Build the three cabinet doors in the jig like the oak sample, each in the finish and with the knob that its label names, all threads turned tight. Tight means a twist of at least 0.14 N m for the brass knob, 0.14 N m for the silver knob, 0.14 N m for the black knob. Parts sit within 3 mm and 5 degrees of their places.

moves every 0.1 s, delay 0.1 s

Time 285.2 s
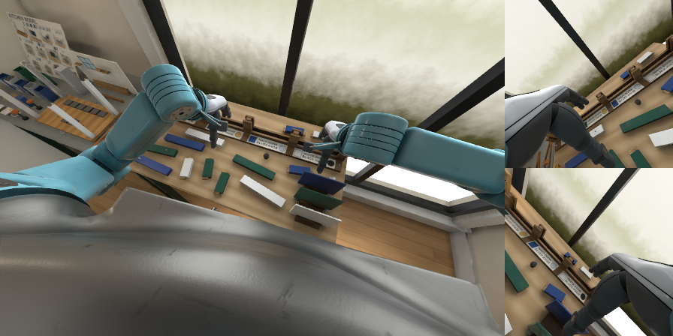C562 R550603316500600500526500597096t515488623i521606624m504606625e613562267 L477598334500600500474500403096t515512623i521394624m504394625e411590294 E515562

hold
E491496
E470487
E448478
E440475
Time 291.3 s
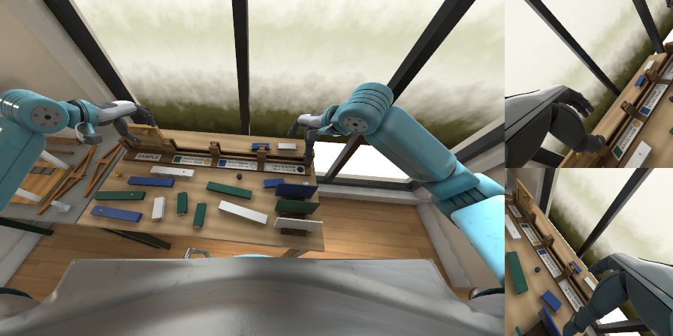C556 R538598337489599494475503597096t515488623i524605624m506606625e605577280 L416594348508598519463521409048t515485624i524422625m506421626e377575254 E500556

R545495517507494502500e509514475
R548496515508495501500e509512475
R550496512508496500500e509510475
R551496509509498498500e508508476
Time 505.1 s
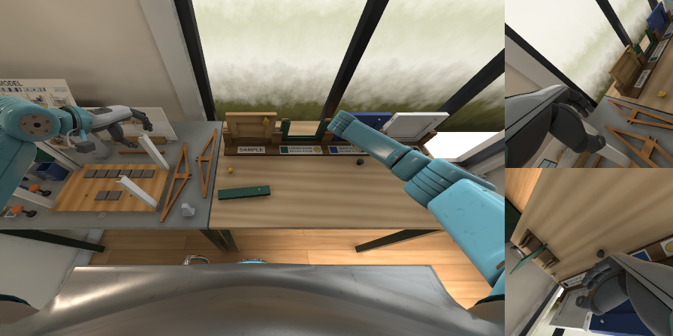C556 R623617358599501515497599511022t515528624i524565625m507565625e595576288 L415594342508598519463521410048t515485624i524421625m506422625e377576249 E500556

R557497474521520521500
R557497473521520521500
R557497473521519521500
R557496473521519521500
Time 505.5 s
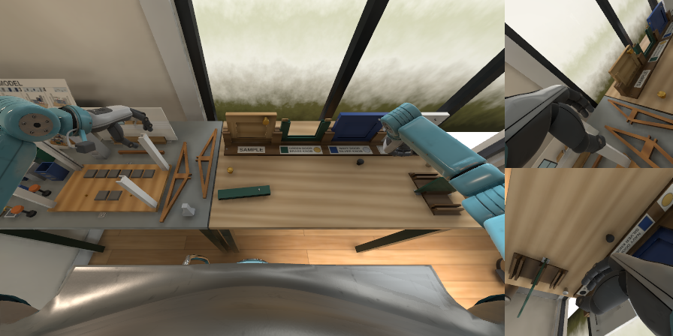C556 R647617345595531491476586544022t515528624i524565625m507565625e614572274 L415594342508598519463521410048t515485624i524421625m506422625e377576249 E500556

R557497473521519521500
R555497473521520521500
R548498477521520522500
R540499481522520522500
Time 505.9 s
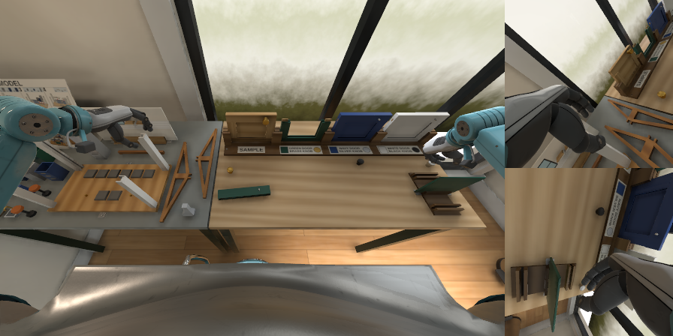C556 R669617334576562481471559575022t515528624i524565625m507565625e626565259 L415594342508598519463521410048t515485624i524421625m506422625e377576249 E500556

R531501486523520522500
R524502488522520522500
R520502490522520522500
R518503491520519520500
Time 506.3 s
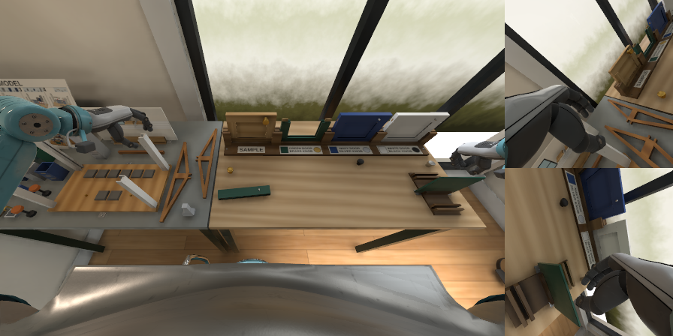C556 R681619328546588487483523596022t515528624i524565625m507565625e630562251 L415594342508598519463521410048t515485624i524421625m506422625e377576249 E500556

R514502492515514515500
R509502495510509510500
R504502498505505505500
hold
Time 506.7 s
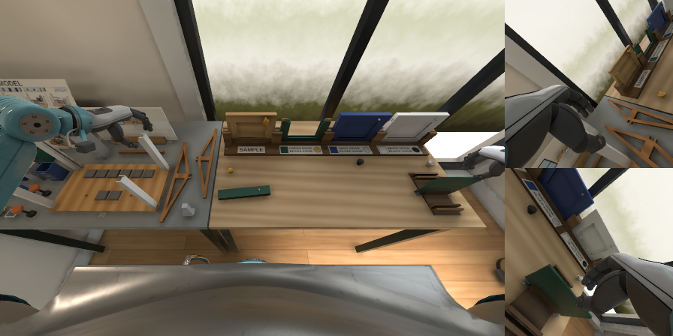C556 R685619326526597499499501600022t515528624i524565625m507565625e630563248 L415594342508598519463521410048t515485624i524421625m506422625e377576249 E500556

hold
hold
hold
R499506499
R499513499
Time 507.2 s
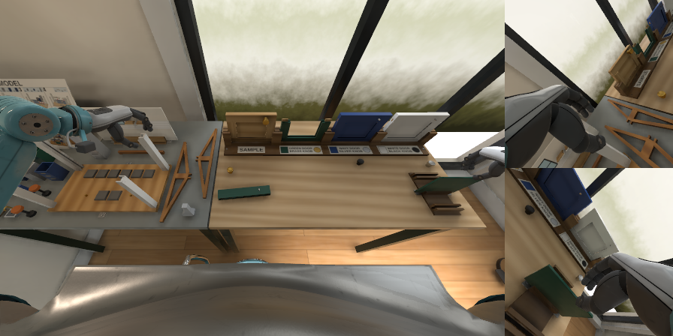C556 R685620326526597500500500600022t515528624i524565625m507565625e630563248 L415594342508598519463521410048t515485624i524421625m506422625e377576249 E500556

R499521499
R500524499
R500524500
R500521500t500504500i500498500m500497500
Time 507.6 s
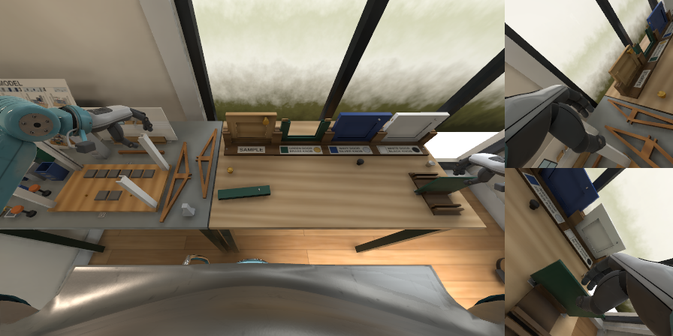C556 R685629325525597500500500600022t515528624i524565625m507565625e628567250 L415594342508598519463521410048t515485624i524421625m506422625e377576249 E500556

R500516500t500506500i500496500m500495500
R500511500m500495500
R500505500t500505500i500496500m500495500
R500502500t500504500i500496500m500495500
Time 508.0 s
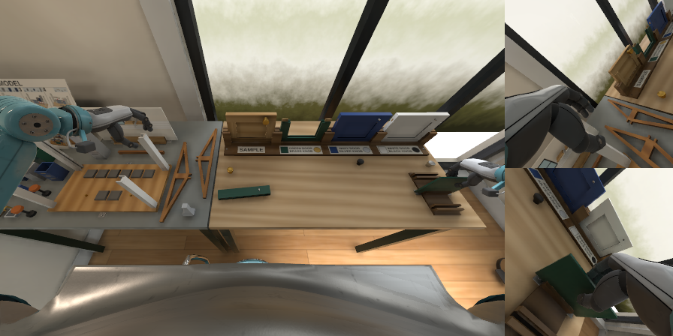C556 R685635325525597500500500600013t516534624i524562625m507561625e626570254 L415594342508598519463521410048t515485624i524421625m506422625e377576249 E500556

R500500500501500500500t500504500i500496500m500495500
Rt499505500i500496500m500494500
Rt499505500i500496500m500494500
Rt500500499i500496500m500499499
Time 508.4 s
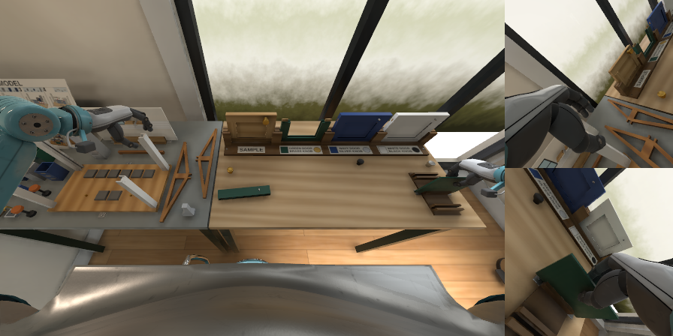C556 R685635325526597500500500600004t515537625i524557625m507556626e626570254 L415594342508598519463521410048t515485624i524421625m506422625e377576249 E500556

Rt500499499i500495500
Rt500502499i500498500m500498499
Rt500510498m499495499
Rt501516496i499498498m499493498
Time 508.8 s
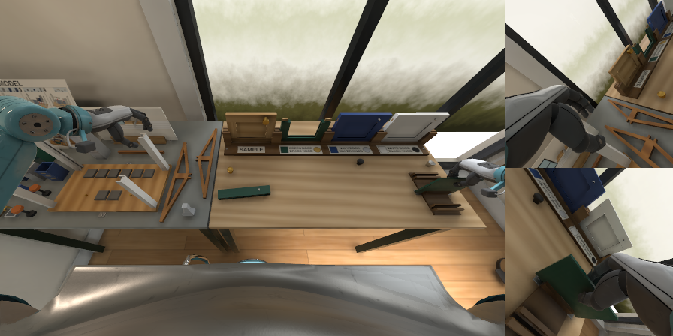C556 R685635325526597500500500600004t515536625i524554626m507555625e626570253 L415594342508598519463521410048t515485624i524421625m506422625e377576249 E500556

Rt501518494i498495497m499492496
R500499500t501516495m499491496
R500494500
R501487500
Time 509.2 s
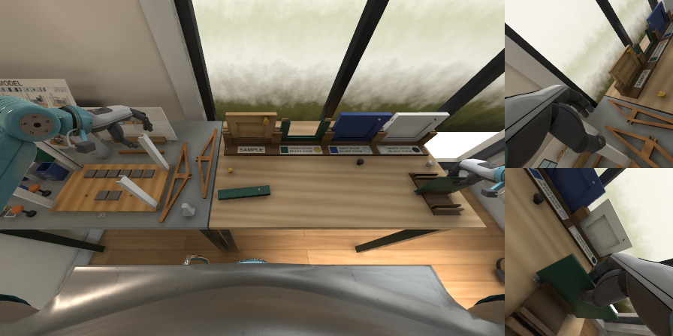C556 R685635325526597500500500600001t515539625i523555625m506555626e626570253 L415594342508598519463521410048t515485624i524421625m506422625e377576249 E500556

R500478500
R500472500
R500474500
R500482500
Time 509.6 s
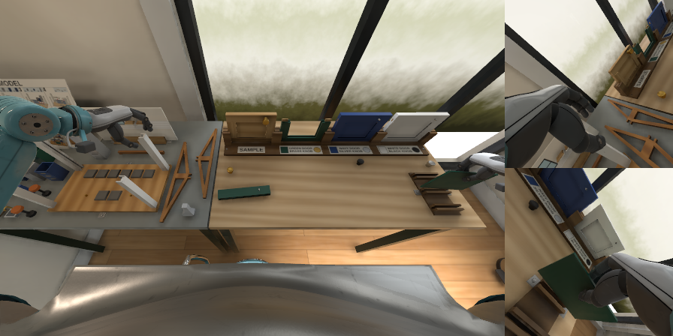C556 R685625325526597500500500600001t515539625i523556625m506554626e628567249 L415594342508598519463521410048t515485624i524421625m506422625e377576249 E500556

R500491500
hold
hold
Rt501514495m500490495
hold
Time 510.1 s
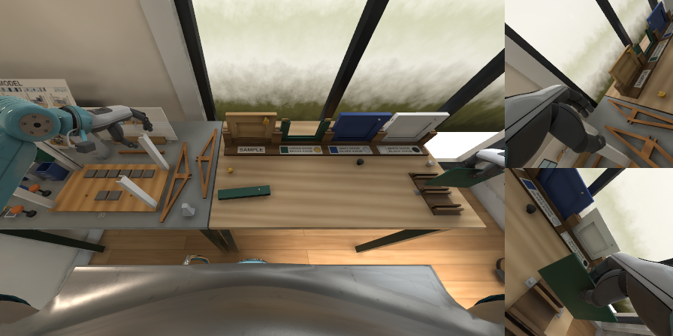C556 R685622325526597500500500600001t515539625i523556625m506554626e630564248 L415594342508598519463521410048t515485624i524421625m506422625e377576249 E500556

R495499502
R488497506e503495494
R476493513
R461490521
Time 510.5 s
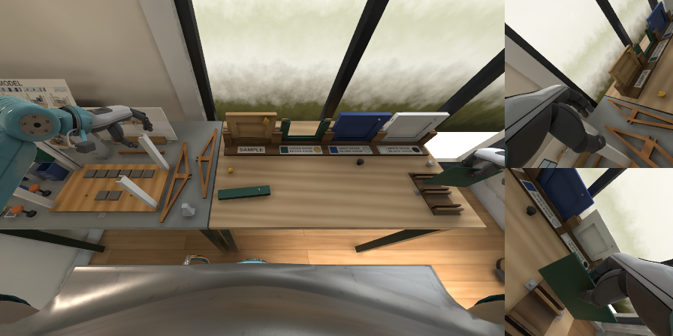C556 R683621327526597500500500600001t515539625i523556625m507554626e630564246 L415594342508598519463521410048t515485624i524421625m506422625e377576249 E500556

R450488526
R445486529500500500500
R444486530
R443486530
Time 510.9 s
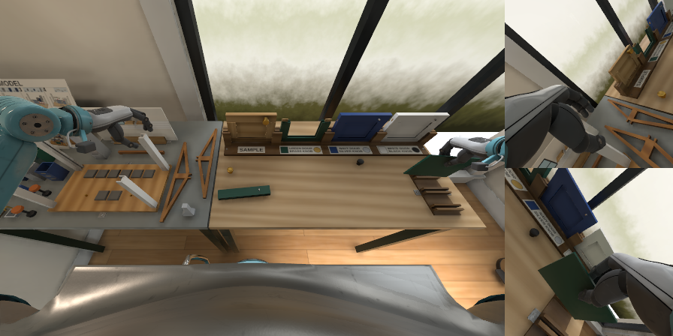C556 R664617337526597500500500600001t515539625i523556625m507554626e631562245 L415594342508598519463521410048t515485624i524421625m506422625e377576249 E500556

R443486530
R443485530
R443485531
R443485531
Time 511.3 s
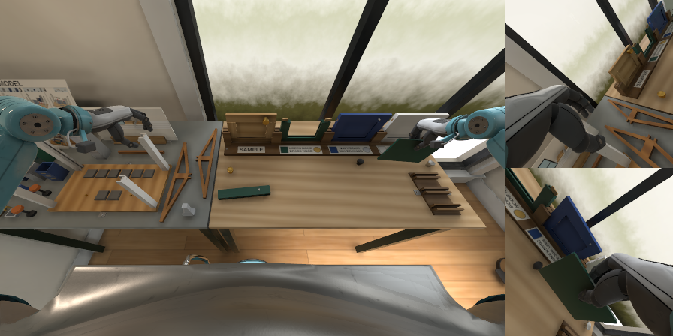C556 R640611349526597500500500600001t515539625i523556625m507554626e627567253 L415594342508598519463521410048t515485624i524421625m506422625e377576249 E500556

R443486530
R443486530
R444485530
R443485530
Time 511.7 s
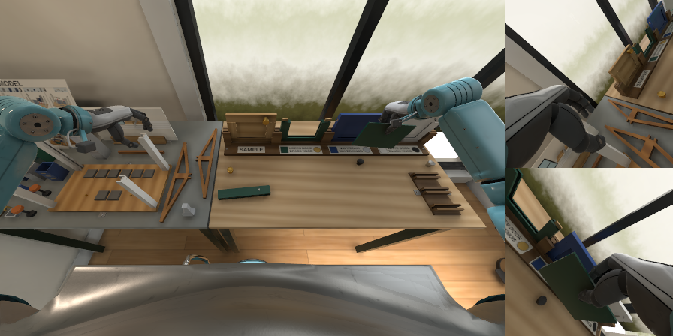C556 R616605362526597500500500600001t515539625i523556625m507554626e617573269 L415594342508598519463521410048t515485624i524421625m506422625e377576249 E500556

R443486530
R443486530
R443485530
R443485530
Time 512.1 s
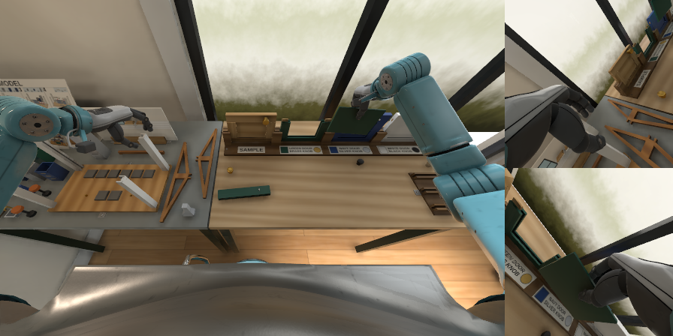C556 R592599375526597500500500600001t515539625i523556625m507554626e602573286 L415594342508598519463521410048t515485624i524421625m506422625e377576249 E500556

R444486530t499514495i500495498m499490494
R445487529500499499500
R452491525500498497500
R463498519499496495500
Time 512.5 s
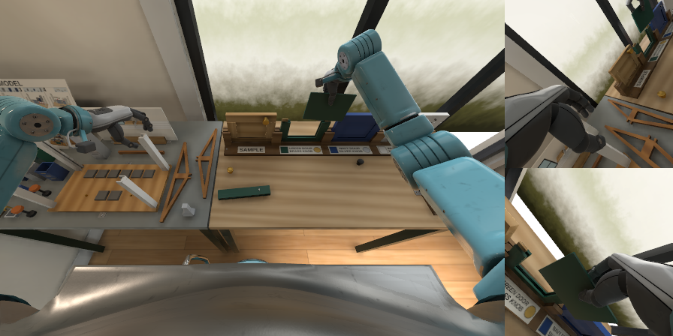C556 R568593388526596500500500600001t515539625i524556625m507554626e583566300 L415594342508598519463521410048t515485624i524421625m506422625e377576249 E500556

R476504512498495495500
R488506505499495496500
R496506501500496497500
R500504500500498498500
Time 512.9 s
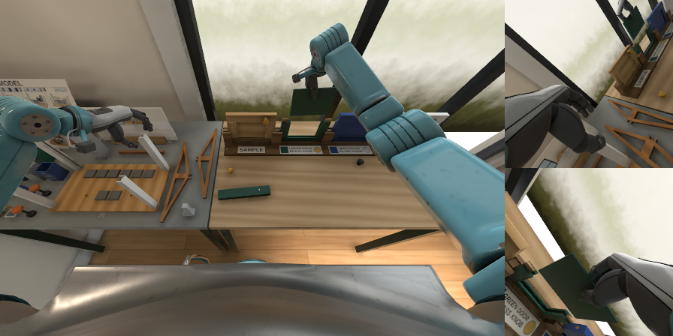C556 R557593393533594499494503600001t515539625i524556625m507554625e571561304 L415594342508598519463521410048t515485624i524421625m506422625e377576249 E500556

hold
hold
R500500500
hold
hold
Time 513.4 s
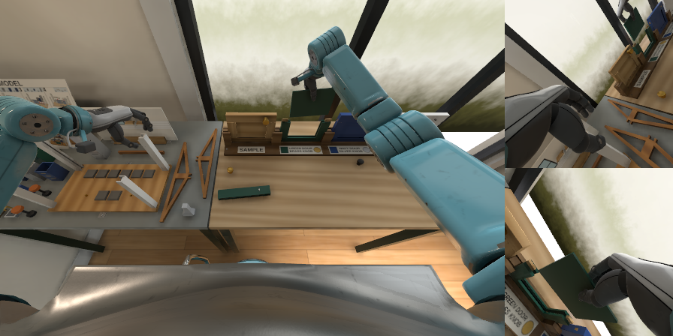C556 R557594394535594500492503600001t515539625i524556625m507554625e571561304 L415594342508598519463521410048t515485624i524421625m506422625e377576249 E500556

hold
R500501500499501500500
hold
R500501500
R500502499499500500500
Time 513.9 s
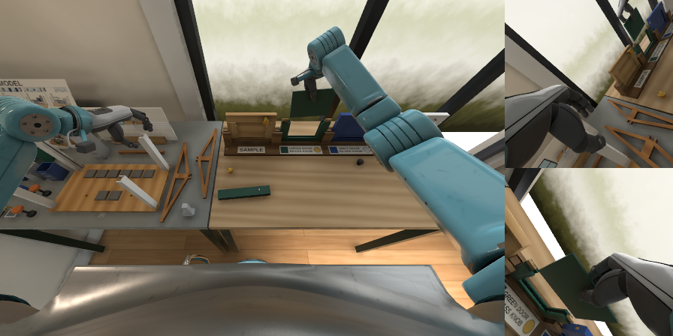C556 R557594394535594499493504600001t515539625i524556625m507554625e570561304 L415594342508598519463521410048t515485624i524421625m506422625e377576249 E500556

R500505499
R500507500
R498507500t500514495i499496499m498489494
R497505500
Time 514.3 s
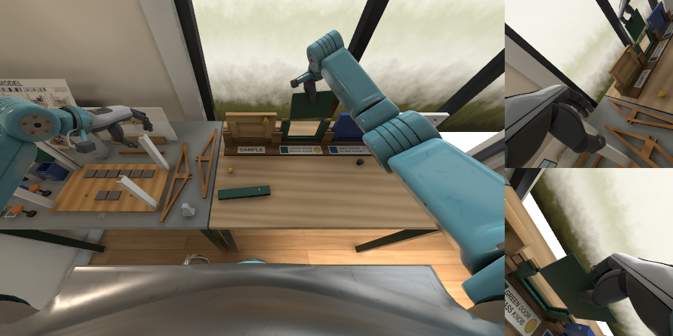C556 R557597393535594498493505600001t515539625i524556625m507554625e570561304 L415594342508598519463521410048t515485624i524421625m506422625e377576249 E500556

R497504500500500501500
R498504500500500503500
R502504500500500505500
R506505500500500506500
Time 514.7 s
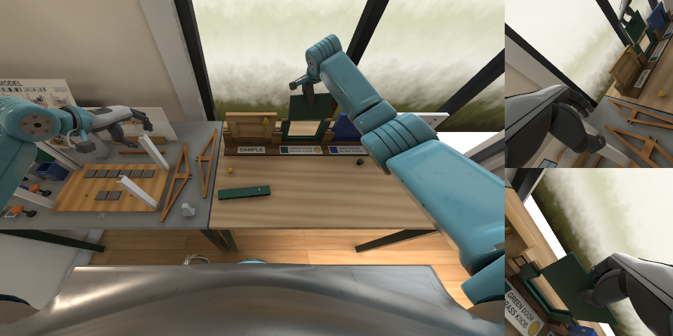C556 R556599393532595498493505600001t516539625i524556625m507554625e569562304 L415594342508598519463521410048t515485624i524421625m506422625e377576249 E500556

R506507500500500505500
R504507500
R502505500500500501500
R501504500
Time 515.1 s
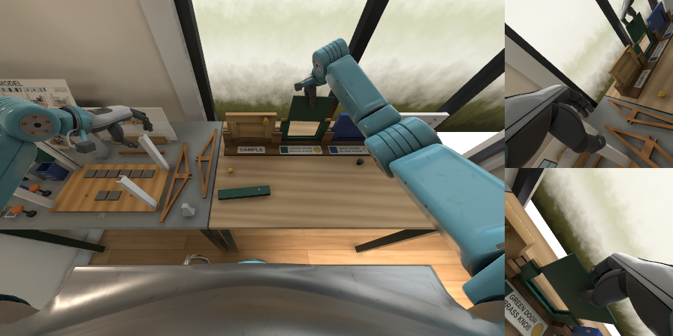C556 R558601393527596498493504600001t515539625i524556625m507554625e572564303 L415594342508598519463521410048t515485624i524421625m506422625e377576249 E500556

R500503500
hold
hold
R498498500
R498493500
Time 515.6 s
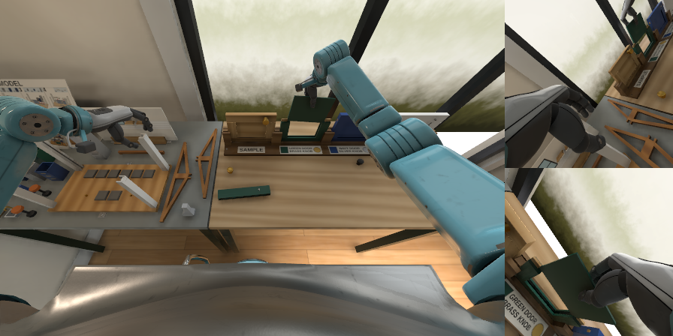C556 R558602393526596498493504600001t515538625i524556625m507553625e572564303 L415594342508598519463521410048t515485624i524421625m506422625e377576249 E500556

R499487500
R500482500
R500481500
R500482500
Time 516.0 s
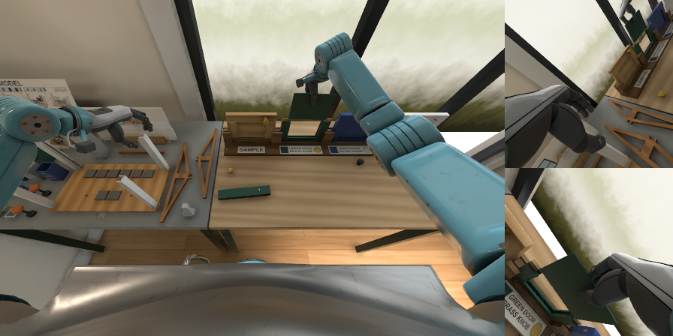C556 R558597393526596498493504600001t515538625i524556625m507553625e572562304 L415594342508598519463521410048t515485624i524421625m506422625e377576249 E500556

R499487500500500498500
R498494500500500496500
R497501500499499494500
R497503500499499493500
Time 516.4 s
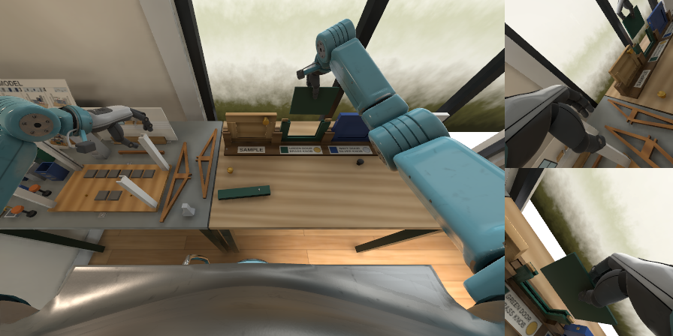C556 R558592393529596498493504600001t515538625i524556625m507553625e571560305 L415594342508598519463521410048t515485624i524421625m506422625e377576249 E500556

R497504500499499493500
R497505500499499494500
R498505500
R499504500500500498500
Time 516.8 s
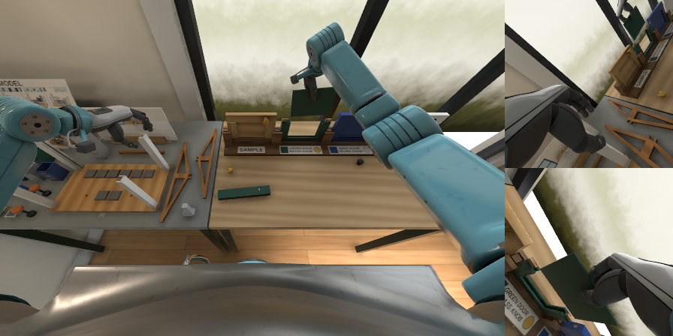C556 R557593393538593497492507599001t515538625i524556625m507553625e568559305 L415594342508598519463521410048t515485624i524421625m506422625e377576249 E500556

R499504500
hold
R500501500
hold
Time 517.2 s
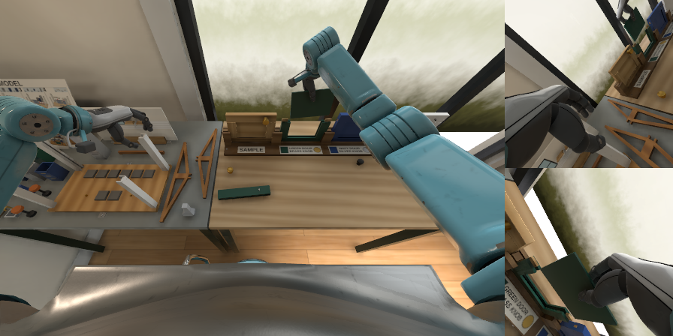C556 R556595393539592497492507599001t515538625i524556625m507553625e568560305 L415594342508598519463521410048t515485624i524421625m506422625e377576249 E500556

hold
hold
R500500500500499501500
R501499500500499502500
R502499500500499503500
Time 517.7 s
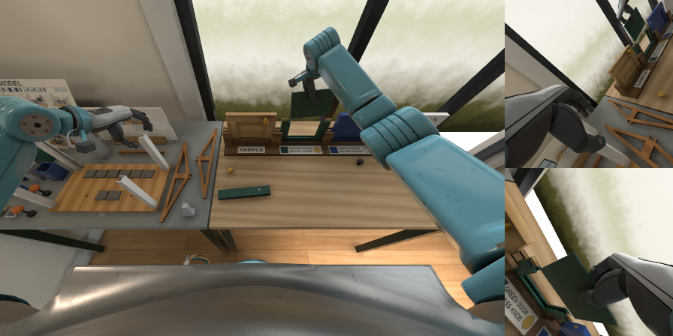C556 R556595393539592497491507599001t515538625i524556625m507553625e568560305 L415594342508598519463521410048t515485624i524421625m506422625e377576249 E500556

R502500500500499503500
R501501500500499502500
R500503500
R499506500500500501500
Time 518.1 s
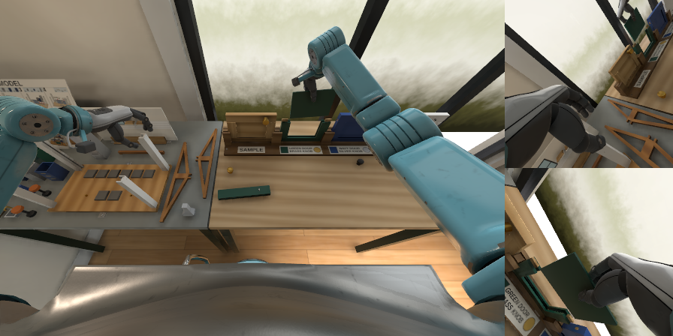C556 R557595393536593498489507599001t515538625i524556625m507553625e569560305 L415594342508598519463521410048t515485624i524421625m506422625e377576249 E500556

R499508500
R497506500
R496503500
R498502500500500502500
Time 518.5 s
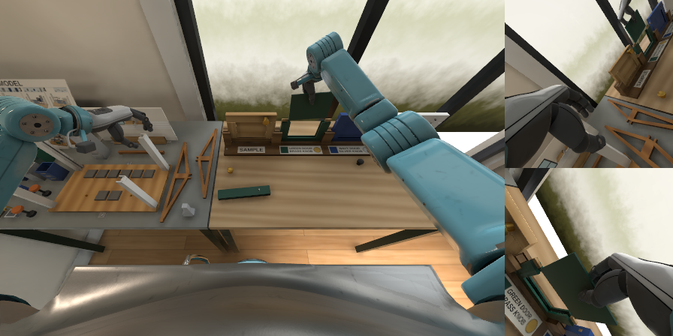C556 R556598393535594498489506599001t515538625i524556625m507553625e569562304 L415594342508598519463521410048t515485624i524421625m506422625e377576249 E500556

R501503500500500504500
R504504500500500505500 L500500500
R506505500500500505500
R505506500500500504500
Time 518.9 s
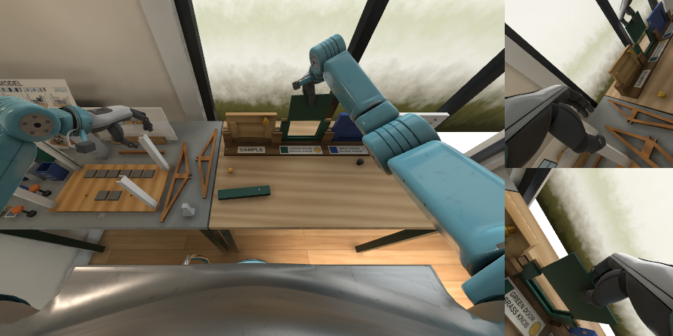C556 R557599393530595498489506599001t515538625i524556625m507553625e570562304 L415594342508598519463521410048t515485624i524421625m506422625e377576249 E500556

R503507500
R502505500500500501500
R501503500
hold
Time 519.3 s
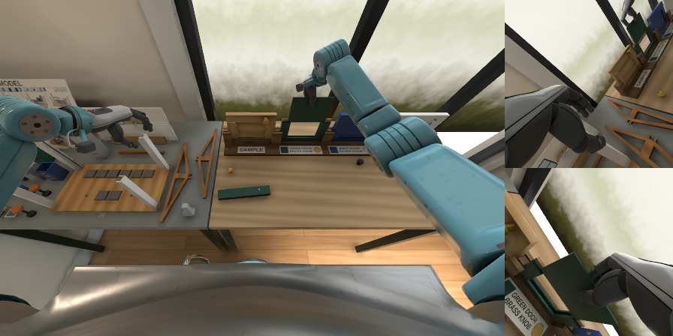C556 R558602393527596497489506599001t515538625i524556625m507553625e571564303 L415594342508598519463521410048t515485624i524421625m506422625e377576249 E500556

hold
hold
R500506500e503501500
R500512500e503502499
R501518500e500506498
